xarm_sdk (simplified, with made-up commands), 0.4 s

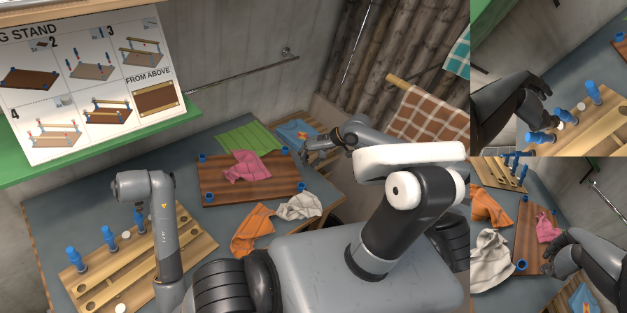R 558 -205 935, 1 0 -100, 53 85 1, 10, tips 17 33 124, 25 60 125, 6 60 125, -14 60 121. L 471 401 967, 1 0 -100, -92 -38 -1, 45, tips 17 -16 123, 26 -78 124, 6 -78 125, -15 -79 121. Base. Camera -116 283 1730, 67 -20 -71, -23 -97 7
right.set_servo_cartesian([558.2, -204.8, 935.1, 179.7, 0.4, 148.3])
right.set_gripper_position(93)
right.move_thumb(17.0, 33.4, 123.8)
right.move_index(24.7, 60.2, 124.6)
right.move_middle(5.6, 60.5, 124.6)
right.move_ring(-13.7, 60.1, 121.0)
left.set_servo_cartesian([471.4, 401.1, 967.5, -179.5, 0.0, -67.7])
left.set_gripper_position(403)
left.move_thumb(16.9, -15.8, 123.3)
left.move_index(26.4, -77.9, 124.4)
left.move_middle(5.6, -77.8, 124.7)
left.move_ring(-15.4, -78.5, 120.8)
base.move(0.0, 0.0, 0.0)

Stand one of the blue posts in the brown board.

right.set_gripper_position(97)
right.move_thumb(17.5, 33.4, 124.2)
right.move_index(24.8, 60.1, 124.6)
right.move_middle(5.6, 59.8, 124.9)
right.move_ring(-14.1, 60.0, 121.0)
left.set_servo_cartesian([469.8, 400.6, 935.7, -179.5, -0.1, -67.7])
left.set_gripper_position(408)
left.move_thumb(17.0, -15.0, 123.0)
left.move_index(26.2, -78.2, 124.1)
left.move_middle(5.6, -78.2, 125.2)
left.move_ring(-15.9, -78.9, 120.8)
